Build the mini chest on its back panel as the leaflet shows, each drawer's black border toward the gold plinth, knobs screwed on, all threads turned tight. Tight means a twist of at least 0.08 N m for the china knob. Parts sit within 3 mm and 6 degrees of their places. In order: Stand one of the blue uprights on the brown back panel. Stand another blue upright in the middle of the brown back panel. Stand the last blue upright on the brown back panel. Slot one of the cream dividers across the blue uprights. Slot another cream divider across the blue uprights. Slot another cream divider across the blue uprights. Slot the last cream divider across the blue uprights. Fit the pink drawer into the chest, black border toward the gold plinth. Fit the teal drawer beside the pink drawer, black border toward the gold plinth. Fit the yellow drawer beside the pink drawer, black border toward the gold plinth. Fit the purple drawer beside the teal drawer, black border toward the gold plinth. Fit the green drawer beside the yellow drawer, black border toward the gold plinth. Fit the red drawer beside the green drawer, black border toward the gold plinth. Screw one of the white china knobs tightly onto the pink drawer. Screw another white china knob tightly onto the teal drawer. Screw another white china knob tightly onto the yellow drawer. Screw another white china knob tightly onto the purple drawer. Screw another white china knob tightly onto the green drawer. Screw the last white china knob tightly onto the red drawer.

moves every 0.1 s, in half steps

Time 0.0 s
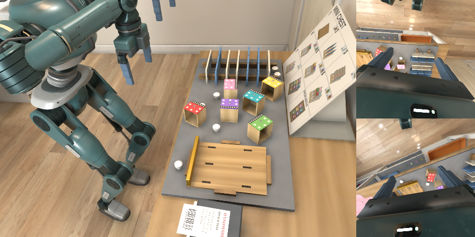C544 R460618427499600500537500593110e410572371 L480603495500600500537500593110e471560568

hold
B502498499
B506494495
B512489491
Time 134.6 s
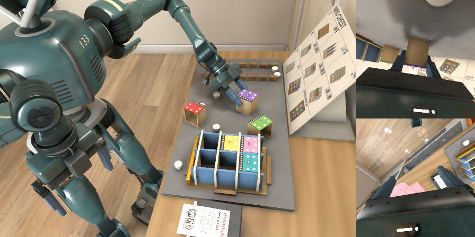C544 R442618327499600500560500580110e376576293 L542667440556567451566500575048e479600527

hold
hold
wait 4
L502502500500500500518
hold
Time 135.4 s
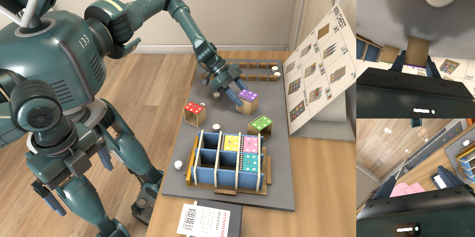C544 R442618327499600500560500580110e376576293 L542667440557566451566499575050e480600527

L502500500
hold
hold
hold
L498498500
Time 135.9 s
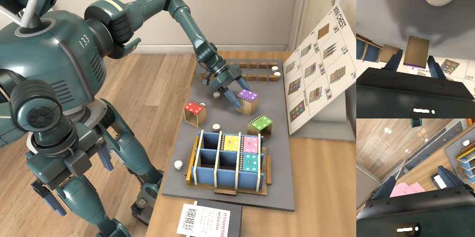C544 R442618327499600500560500580110e376576293 L543667440557566451566499575066e480600527

L498494500
L502486500502500504500
L502474500507500509500
L502464498514500516500
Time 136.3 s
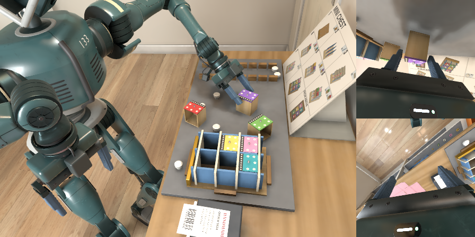C544 R442618327499600500560500580110e376576293 L543663441554569453566500575066e479599527

L504462498523500525500
L503464496528498533500
L501466496529496537500
L501474496529486539460
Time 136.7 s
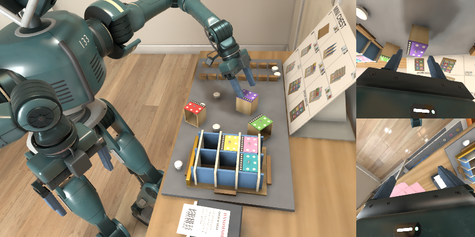C544 R442618327499600500560500580110e376576293 L544655440534590471564500577066e488596522

L502488498529468539460
L502498500525444541460
L502500500517422542466
L500502498511410539500e545482442
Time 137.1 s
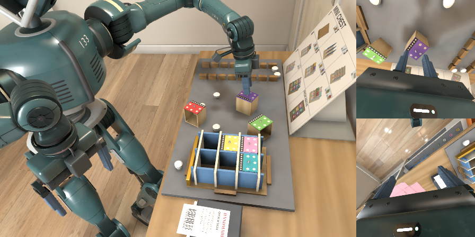C544 R442618327499600500560500580110e376575293 L544654440511599496522501598032e502593509

L499502496504408530500
L500500498500406518500
L500500500499404508500
L502500500498412502500
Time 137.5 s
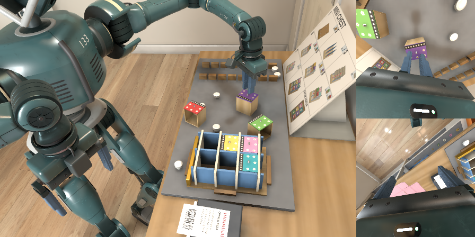C544 R442618327499600500560500580110e376575293 L544654439500600500460500592020e506591503

L500500500500424500500
L500500500500444500500
L500500500500470500500
L500500500500486500500e500492498
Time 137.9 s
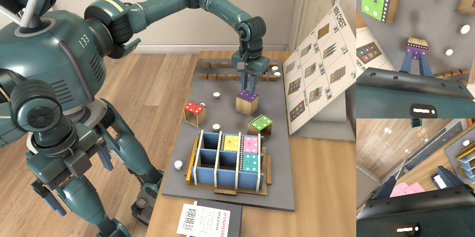C544 R442618327499600500560500580110e376575293 L544654439500600500425500566020e506591503

hold
L500500500
hold
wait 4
L500504502
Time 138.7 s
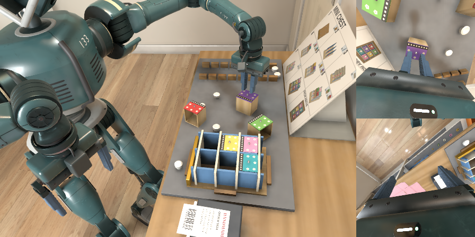C544 R442618327499600500560500580110e376576293 L544654439500600500425500566020e506590503

L498510502
L498520502
L498526502
L500522500
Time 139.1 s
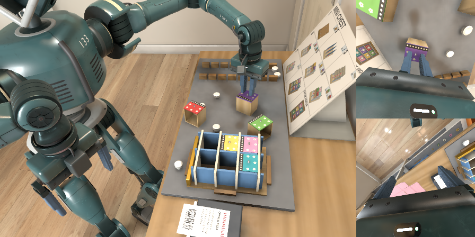C544 R442618327499600500560500580110e376576293 L543658440500600500425500566020e506591503

L500514500
L500506500
hold
L500500500500500500480
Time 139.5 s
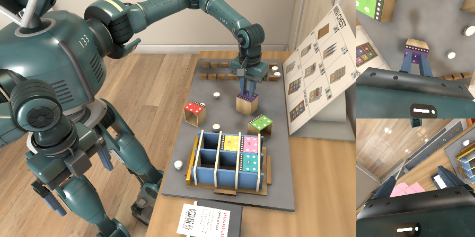C544 R442618327499600500560500580110e376576293 L543660440500600500425500566020e506592503

hold
hold
hold
hold
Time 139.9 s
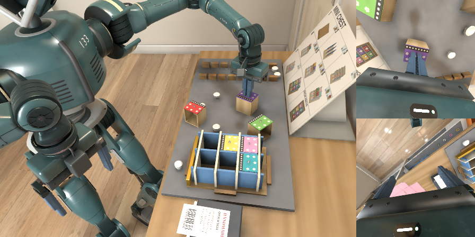C544 R442618327499600500560500580110e376576293 L543660440500600500425500566003e506592503

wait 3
L500492500
L500478500
L500448500
L500422500
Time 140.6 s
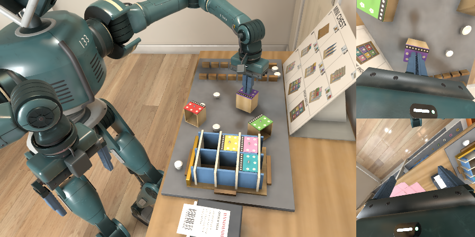C544 R442618327499600500560500580110e376576293 L543654440500600500425500566003e506591504

L500408500
L500410500
L497430494500502500500
L494456487500506500500
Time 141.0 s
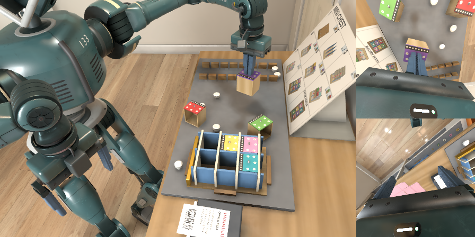C544 R442618327499600500560500580110e376576293 L543636439500600500425500566003e506588503

L485482464500518500500
L476494437500528498500e520482465
L465500412501538496500e529478444
L459500396499546496500e532476431
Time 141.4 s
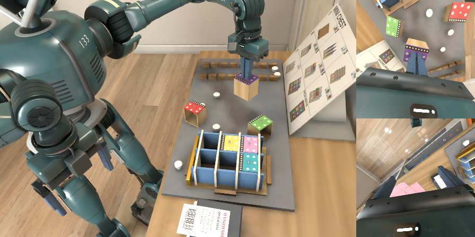C544 R442618327499600500560500580110e376576293 L540633430501600500436501577003e510584496

L456502389499550496500
L455500387498550496500
L455500387498550496500
L456500389498550496500
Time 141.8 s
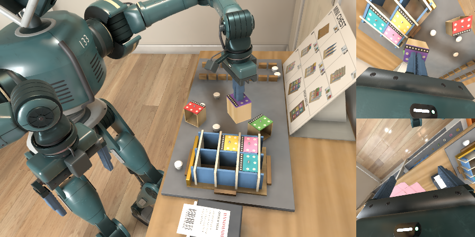C544 R442618327499600500560500580110e376576293 L529633402504600498474503596003e517580477

L456500389498550496500
L456500391498550496500e506490403
L461502400496544497500e499490411
L467506417496536499500
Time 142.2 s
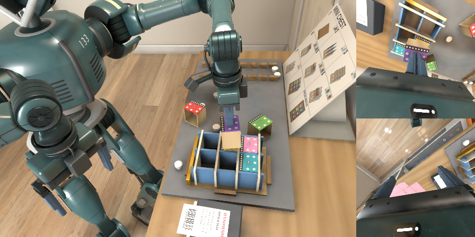C544 R442618327499600500560500580110e376575293 L520634378505600495510504599003e518578456

L479512448498524498500
L491518473498512498500
L497520490
L498520498
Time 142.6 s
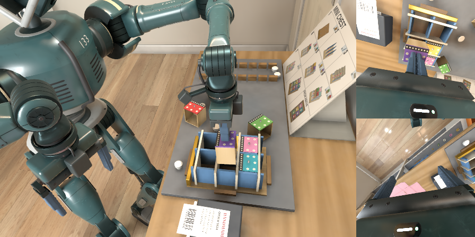C544 R442618327499600500560500580110e376576293 L517637371505600493522505597003e518580449

L500516500
L502508500
hold
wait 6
L500502500
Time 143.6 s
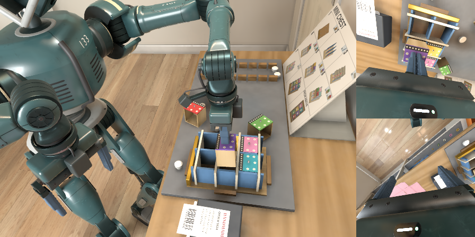C544 R442618327499600500560500580110e376576293 L517639371505600493522506597003e518581449

L500504500
L500506500
hold
L500504500
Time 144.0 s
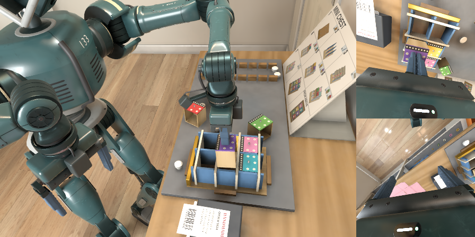C544 R442618327499600500560500580110e376576293 L517640371505600493521506597003e518581449

L500506500
L498506502
L497506504
L498508502
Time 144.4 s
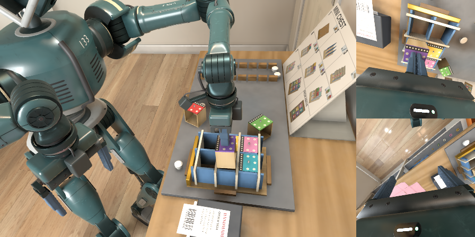C544 R442618327499600500560500580110e376576293 L517641371505600493522506597003e518582449

L500508500502500502500
L502508498504502503500
L503508496507502505500
L501504496
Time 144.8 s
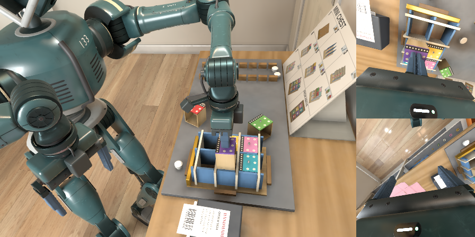C544 R442618327499600500560500580110e376576293 L517643371503600496522503597003e518583447

hold
L500500500500500500500
hold
hold
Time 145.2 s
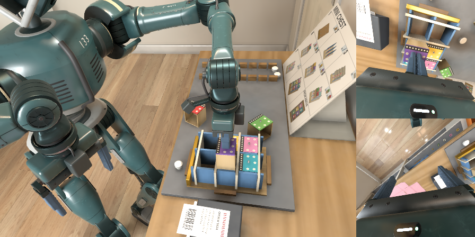C544 R442618327499600500560500580110e376576293 L517643370502600497522503597003e518583446

L500504498502500502500
L502512498504500501500
L504528498506500503500
L504542498
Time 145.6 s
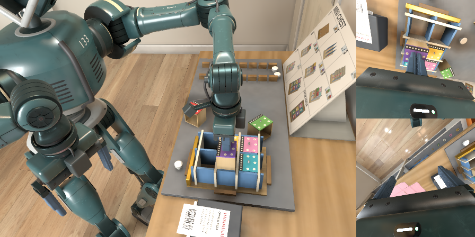C544 R442618327499600500560500580110e376576293 L517647370501600500522500597003e518585444

L502550498502500502500
L500552498
L500540500
L500524500500500500517
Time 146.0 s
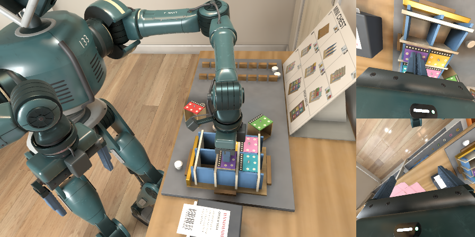C544 R442618327499600500560500580110e376576293 L518656370500600501522499597003e518590443

L500510500
hold
hold
hold
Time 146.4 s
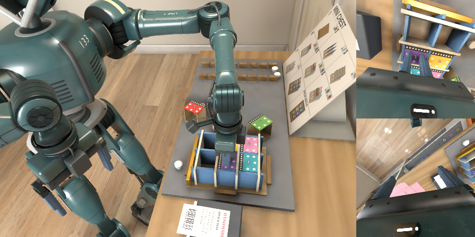C544 R442618327499600500560500580110e376576293 L518658370500600501522499597020e518590443

hold
L500488500
L502474502
L502464504
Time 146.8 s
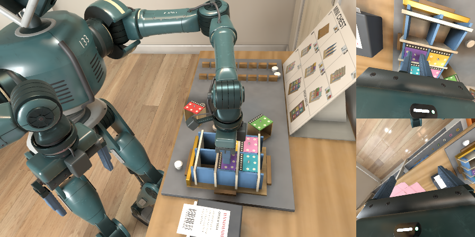C544 R442618327499600500560500580110e376576293 L518655370500600501522499597020e518589443

L507462507500502500500
L521476526500504500500
L538492548500506500500
L559500571500510500500e508496565
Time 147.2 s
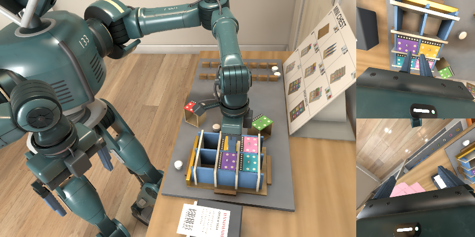C544 R442618327499600500560500580110e376576293 L524650378500600501526499597020e519587449

L574500587500512500500e506498578
L579500595500512500500e501502587
L579502595500512500500e496504581
L573502584500512500500
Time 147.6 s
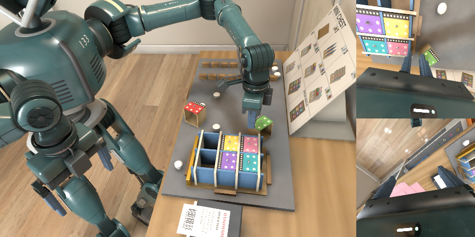C544 R442618327499600500560500580110e376576293 L541651398500600500535500594020e519587467

L559504571500510500500
L540512547500506500500
L521518526
L509516509
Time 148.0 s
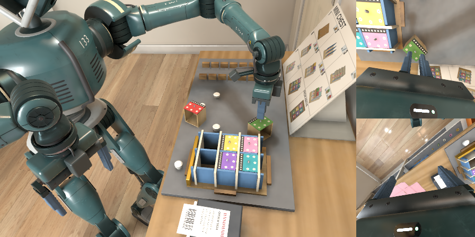C544 R442618327499600500560500580110e376576293 L548653407499600500539500592020e518589474

L502510502
hold
hold
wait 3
L500500500500502500500
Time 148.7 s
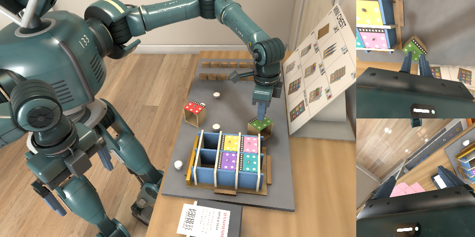C544 R442618327499600500560500580110e376576293 L548654407500600500538500592020e518590474

hold
hold
L498504498
L498510498
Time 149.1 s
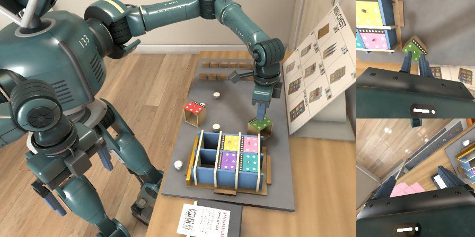C544 R442618327499600500560500580110e376576293 L548655407500600500539500592020e518590474

L498520498
L500526500
L500522500
L500514500
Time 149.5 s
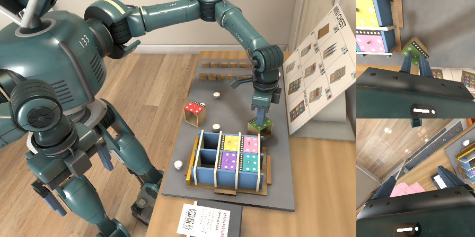C544 R442618327499600500560500580110e376576293 L548659407500600500539500592020e518591474

hold
hold
L500500500500500500480
hold
